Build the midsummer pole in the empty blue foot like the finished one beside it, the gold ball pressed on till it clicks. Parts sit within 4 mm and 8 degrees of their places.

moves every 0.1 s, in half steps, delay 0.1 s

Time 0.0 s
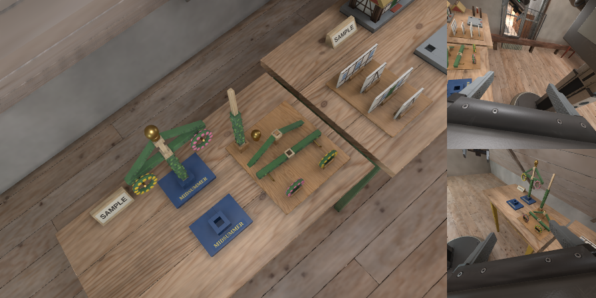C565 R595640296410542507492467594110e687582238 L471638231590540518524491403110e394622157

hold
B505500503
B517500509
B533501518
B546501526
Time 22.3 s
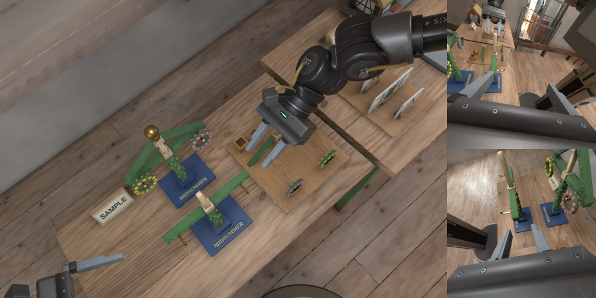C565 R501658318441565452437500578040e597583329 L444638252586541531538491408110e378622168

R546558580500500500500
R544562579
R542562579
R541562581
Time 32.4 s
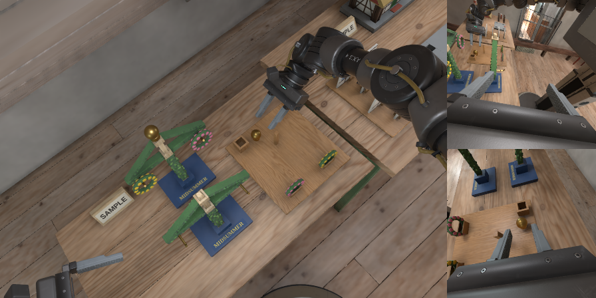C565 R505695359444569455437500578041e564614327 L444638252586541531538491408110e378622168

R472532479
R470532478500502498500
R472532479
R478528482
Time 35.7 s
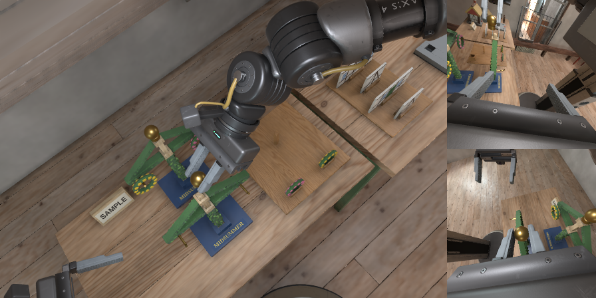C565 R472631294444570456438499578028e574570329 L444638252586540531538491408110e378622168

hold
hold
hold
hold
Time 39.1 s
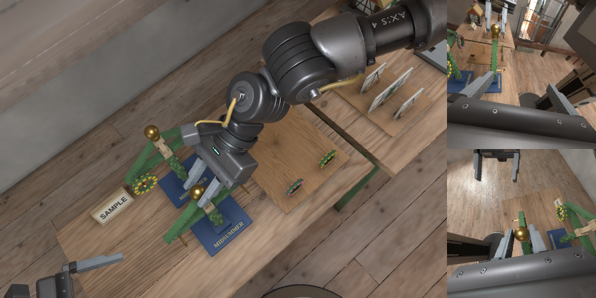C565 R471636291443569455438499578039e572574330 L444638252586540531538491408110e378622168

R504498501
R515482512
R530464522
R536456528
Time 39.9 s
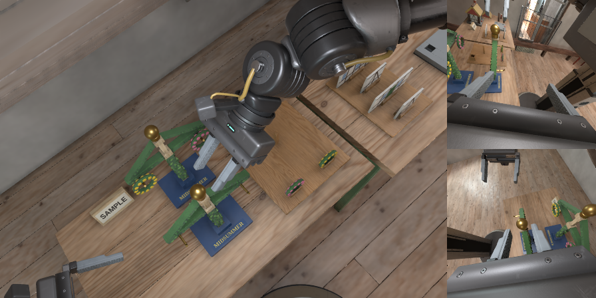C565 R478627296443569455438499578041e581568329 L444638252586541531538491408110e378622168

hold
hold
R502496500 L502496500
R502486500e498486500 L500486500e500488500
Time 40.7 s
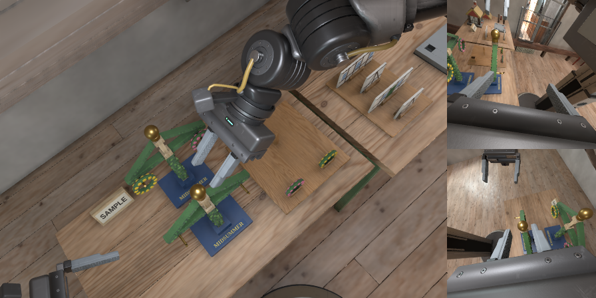C565 R478622296444569455437500578041e581563329 L444633252586540531538491408110e378617168

R500450500e498452500 L500450500e498454500
R500454500e498456500 L500454500e500456500
R500458500e498458500 L500458500e500456500
R500458500e500458500 L500458500e500458500
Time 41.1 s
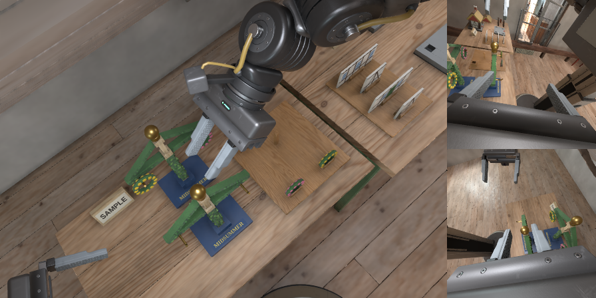C565 R478611296444570455438500578041e581553328 L444622252586541531538491408110e378607168

R502458500e500458500 L500458500e500458500
R502458500e498458500 L500458500e500458500
R500458500e498458500 L500458500e500458500
R500458500e498458500 L500458500e500458500
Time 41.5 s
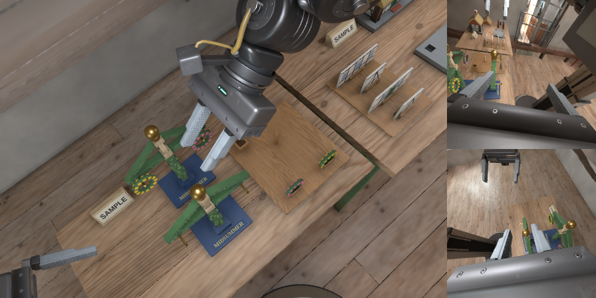C565 R478603296444569455438500578041e581544328 L444613252586541531538491408110e378599168

R500466500e498462501 L500466500e502460499
R500478500e498474501 L502480500e502470499
R500494498 L502494500
hold
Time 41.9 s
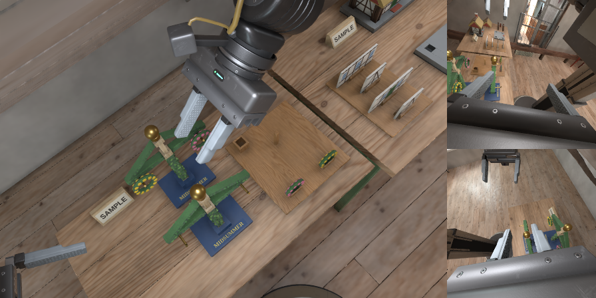C565 R478596296444569455437500578041e581537329 L444607252586541531538491408110e378591168

hold
hold
L500498498
R504502501500500500537
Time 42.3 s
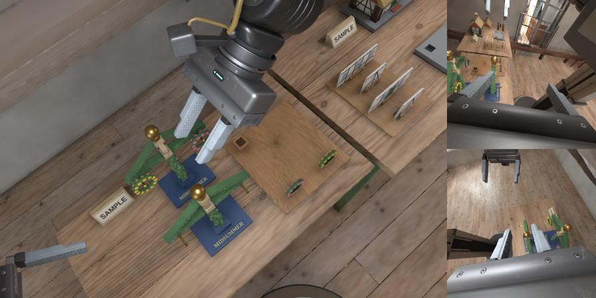C565 R478596296444569455438500578041e581537329 L444607252586540531538491408110e378591168

R515516506499508498500
R528536511499518498500
R545560518499528498500
R556574522500536498500
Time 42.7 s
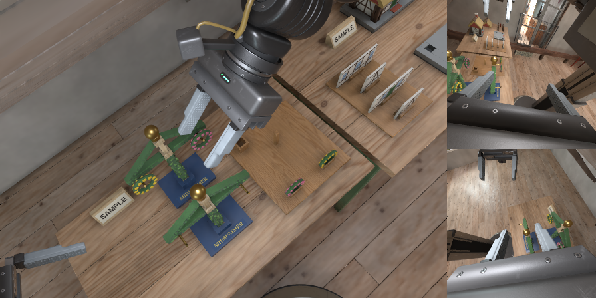C565 R480599297442570458442501581062e584539329 L444607252586540531538491408110e378591168

R562580524500540498500
R562580524500540498500e567546494
R560578523499538496500
R562580524499538496500
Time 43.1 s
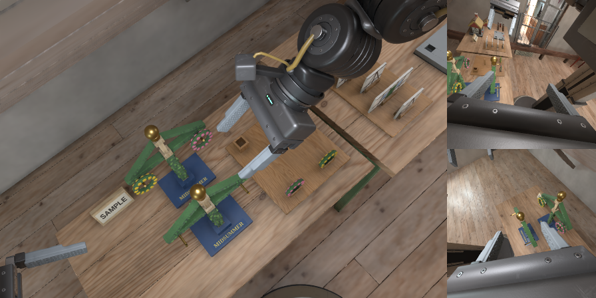C565 R492615302434571474465501594078e598549329 L445607252586541531538491408110e378591168

R562580524501538496500
R563582526500540498500
R563580526500540498500
R564580524499540496500
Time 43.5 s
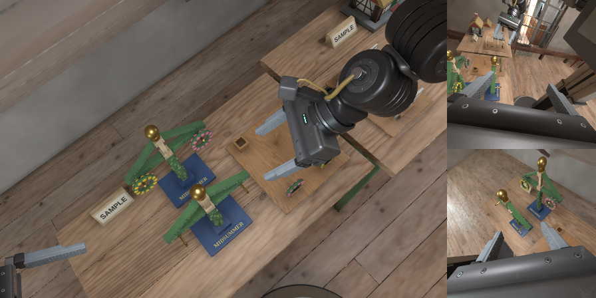C565 R504631307431572492491502600078e610559326 L444607252586540531538491408110e378591168

R564580524501538496500e549546477
R564580524500538498500
R564580524500540498500
R566580523499540496500
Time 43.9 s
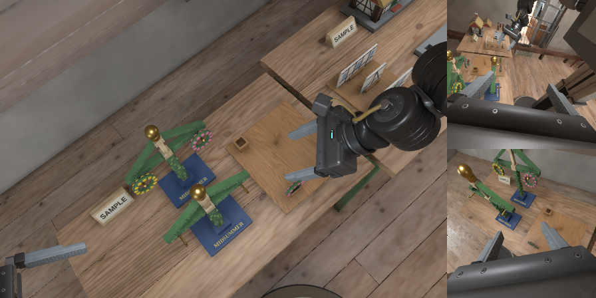C565 R517647312433574511518502598078e620570321 L444607252586540531538491408110e378591168

R568580523499540496500
R566580525500538498500
R566582525500538498500
R566582525501540496500e514546477
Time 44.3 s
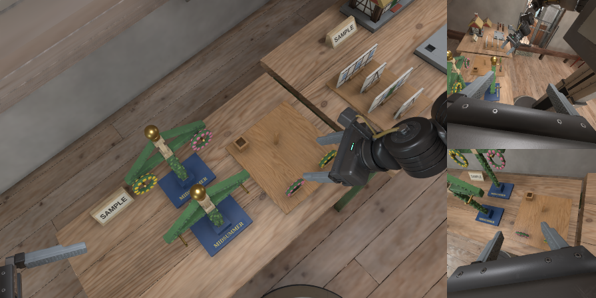C565 R531663317440575528544502590078e627580315 L444607252586541531538491408110e378591168

R566578523501540496500e505544481
R564578523500538498500e501546482
R560580523500536498500e494548484
R547576526500530498500
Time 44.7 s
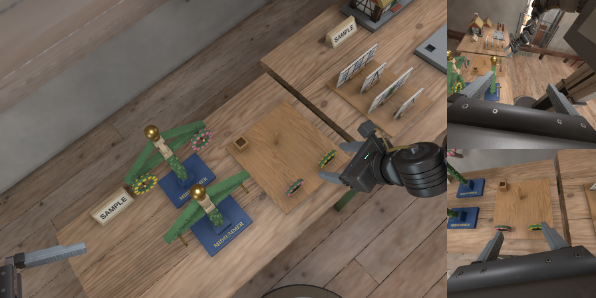C565 R544680322452576543567501574078e629589311 L444607252586541531538491408110e378591168

R525564525500520498500
R504548524500512498500
R495524513
R497508505
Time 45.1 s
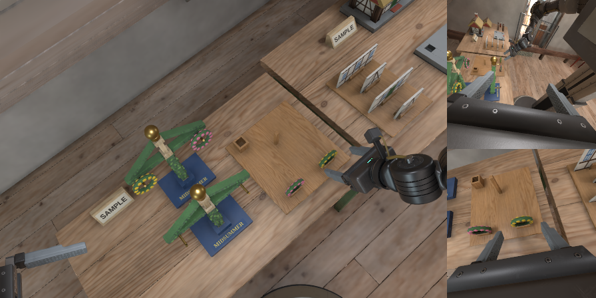C565 R550693327460577550578500563078e626597309 L444607252586541531538491408110e378591168

R500500500
hold
hold
hold
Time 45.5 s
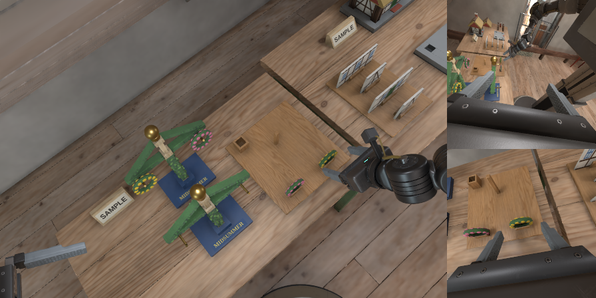C565 R550694327460577550578500562078e625598310 L444607252586541531538491408110e378591168

R494510507
R488522515
R482532520500500502500
R481534520
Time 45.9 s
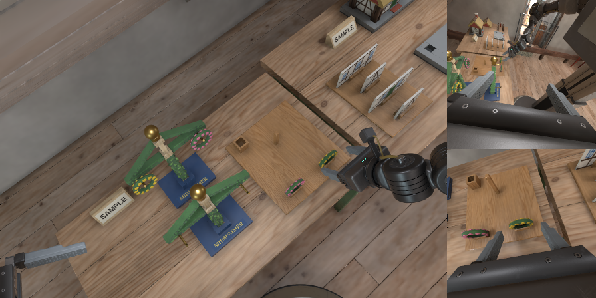C565 R549696329460577550578500562078e623599310 L444607252586541531538491408110e378591168

R483530518
R486524515
R492514508
hold
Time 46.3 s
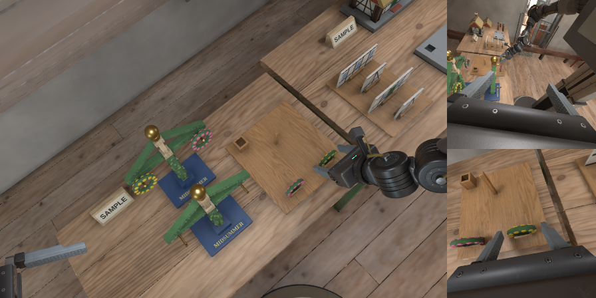C565 R545702333460577550578500562078e618603311 L444607252586541531538491408110e378591168

hold
hold
R500500500500500500477
hold
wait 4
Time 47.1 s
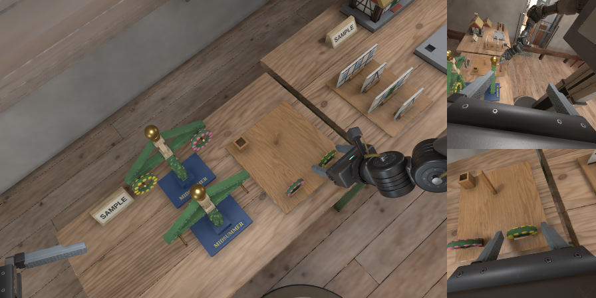C565 R545703333460577550578500562078e618603311 L444607252586540531538491408110e378591168

hold
hold
R500484500
R500460500500500500495
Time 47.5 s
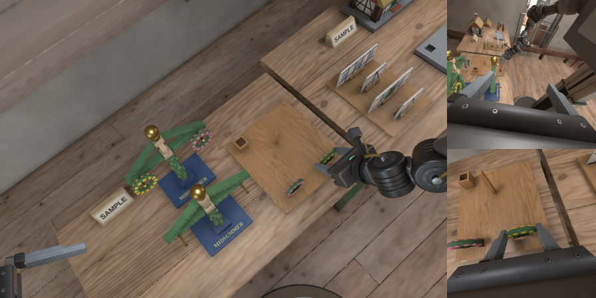C565 R545703333460577550578500562059e618603311 L444607252586540531538491408110e378591168

R487440486
R465436460e499480510
R444442436e479500511
R431450423e463518509
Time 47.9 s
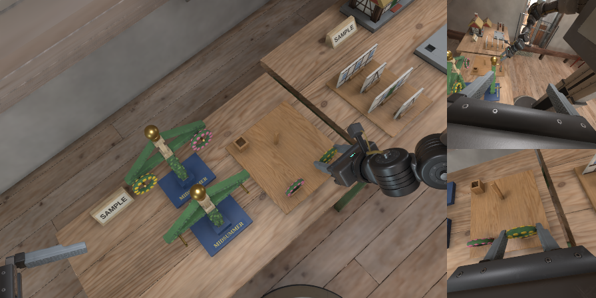C565 R542693330460577550578500562059e620599312 L445607252586541531538491408110e378591168

R424456419e449532506
R421460422e437540505
R416462423e423544503
R415464427
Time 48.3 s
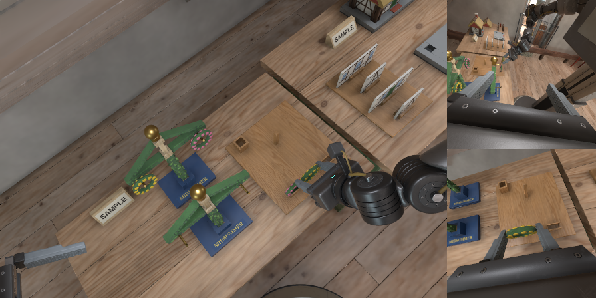C565 R527684314460577550578500563059e610604314 L444607252586540531538491408110e378591168

R411466426
R411466426e326500526
R410466430e331488517
R412466430e370504494
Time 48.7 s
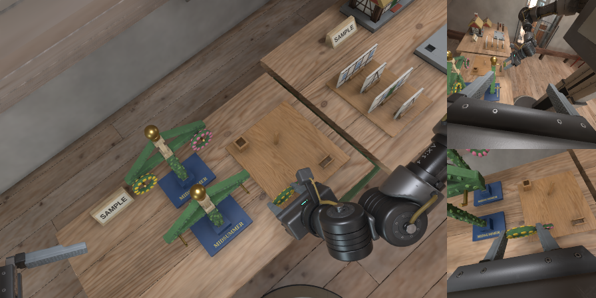C565 R510677299459577550578501563059e585609317 L445607252586541531538491408110e378591168

R412466432500500500500e398524472
R413466428
R410466430
R410466430
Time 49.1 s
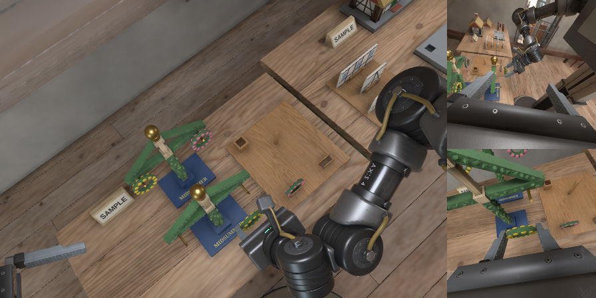C565 R492670285460577549578501563059e561612313 L444607252586541531538491408110e378591168

R409466434e408522446
R409468436e412520441
R421474453e433518446
R439486478e463520460
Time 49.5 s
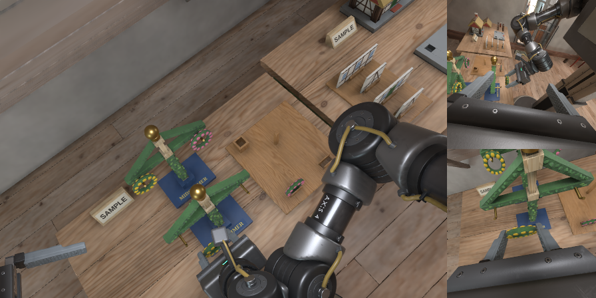C565 R474663272460577550578500563059e543617302 L444607252586540531538491408110e378591168

R463494501e489514479
R482500506e498508491
hold
hold
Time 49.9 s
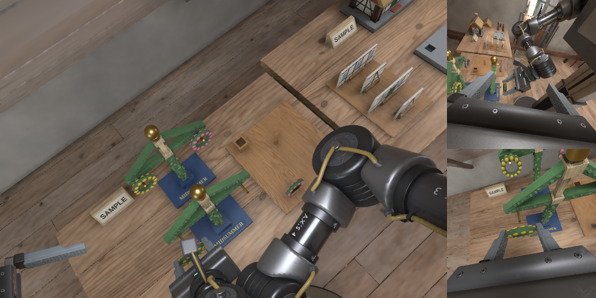C565 R465661269460577550578500563059e538620295 L444607252586540531538491408110e378591168

hold
R491500512
R479502526500500502500
R475510533
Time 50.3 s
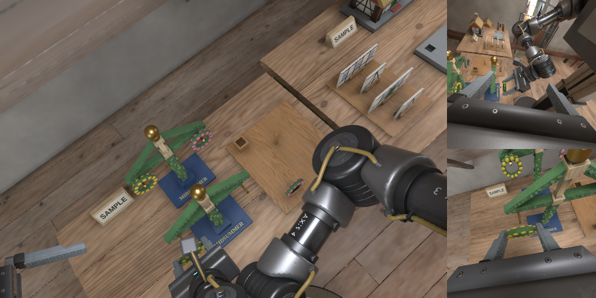C565 R464661270459577550578501563059e538620295 L444607251586540531538491408110e378591168

R479514528
R487518519
R493516511
R497512503
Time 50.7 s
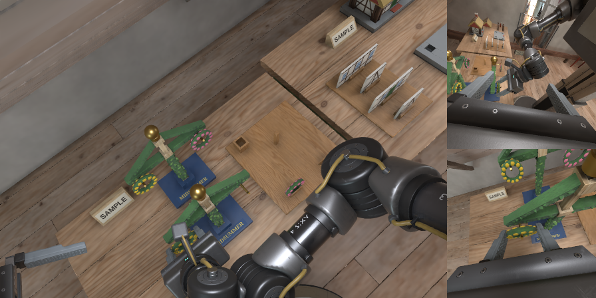C565 R460664275459577549578501563059e542625292 L444607252586541531538491408110e378591168

R500504502
hold
hold
R500500500500500500519
hold
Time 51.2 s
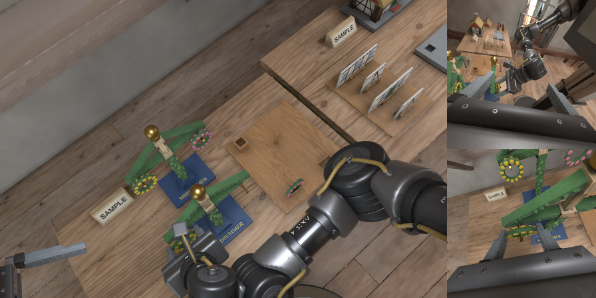C565 R459665276459577549578501563059e543626291 L444607252586540531538491408110e378591168

hold
hold
hold
R509486490
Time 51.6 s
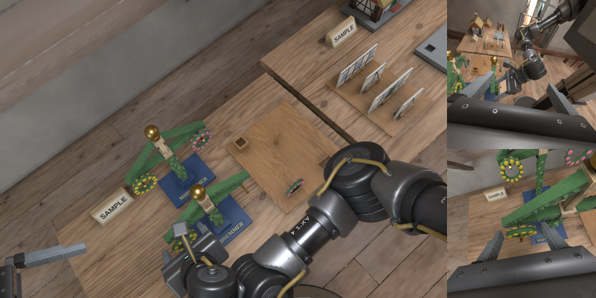C565 R459666276459577549578501563078e543626291 L444607252586540531538491408110e378591168

R522468479
R547474485500496500500
R573500504499492498500e539476549
R593530526497490495500
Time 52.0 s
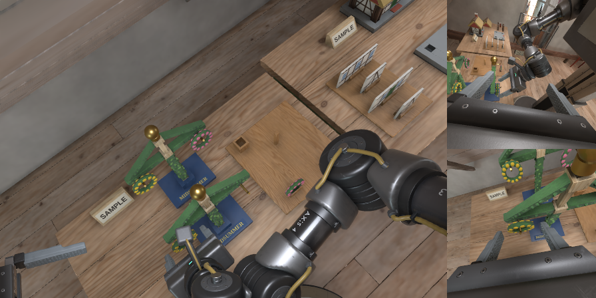C565 R463661273458576549577501564078e541622296 L444607252586540531538491408110e378591168

R596546537497492497500
R594554543497492497500
R593552546
R593548546
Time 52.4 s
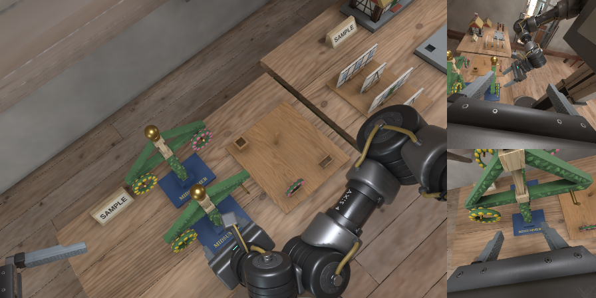C565 R482669280457578545573501568078e560622304 L444607252586540531538491408110e378591168

R593544548
R594542553500502498500e600486513
R595540555500506498500e600490503
R595540555502508500500e606488496
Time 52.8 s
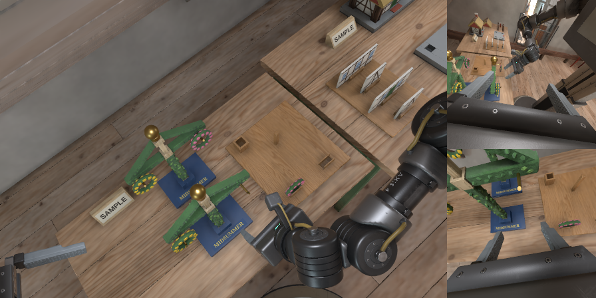C565 R500678290457579545573501569078e582620309 L444607252586540531538491408110e378591168

R595538557502508500500
R589540556502508500500
R577542555502506500500
R552544548502506500500
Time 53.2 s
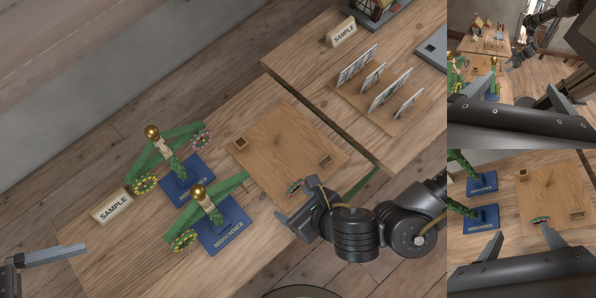C565 R519686301460578548576500564078e602616307 L444607252586540531538491408110e378591168

R521540538
R501528521
R498512510
hold
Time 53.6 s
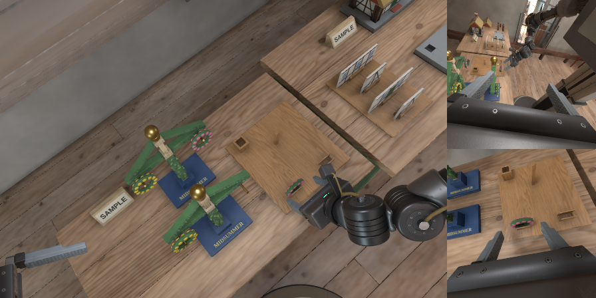C565 R526694309461578549578500562078e609615307 L444607252586541531538491408110e378591168

R500498500
hold
hold
hold
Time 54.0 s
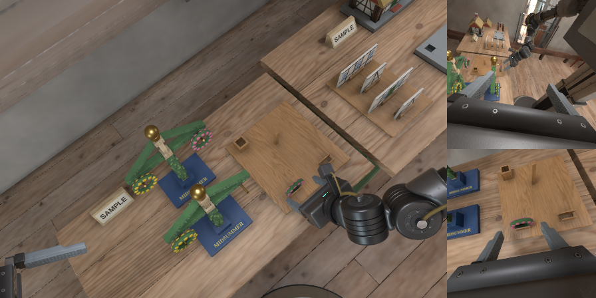C565 R526694309461578549578500562078e609615307 L444607252586541531538491408110e378591168

R494510507
R488522514
R485530519
R487532519
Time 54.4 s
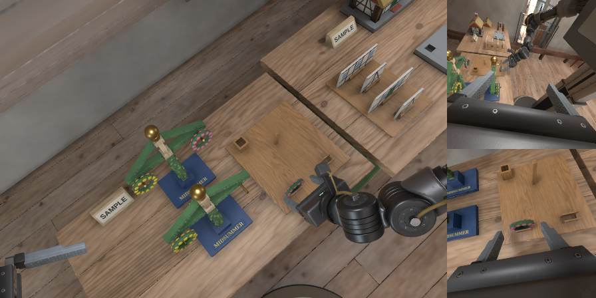C565 R524697311461578550578500562078e607615307 L444607252586541531538491408110e378591168

R485530519498500501500
R488526515
R494514509
hold
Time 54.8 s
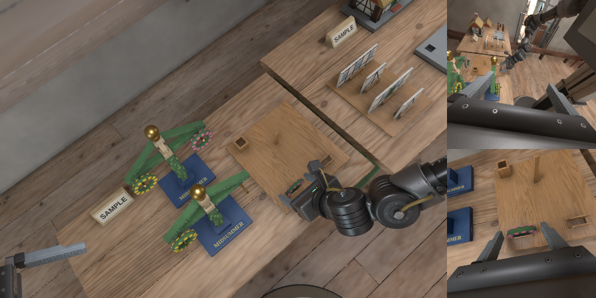C565 R521703314460578549578501562078e605617306 L444607252586541531538491408110e378591168

hold
hold
hold
R500500500500500500477
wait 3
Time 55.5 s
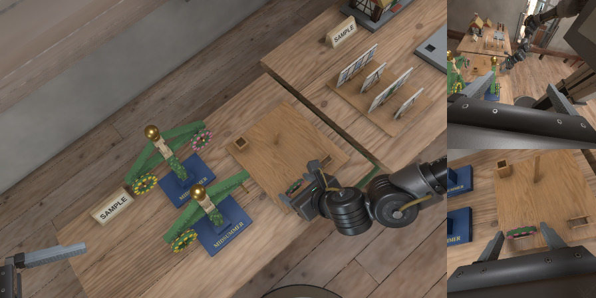C565 R521703314460578549578501562068e604617306 L444607252586540531538491408110e378591168

hold
hold
R500486500e499490510
R500462500500500500495
R492436492
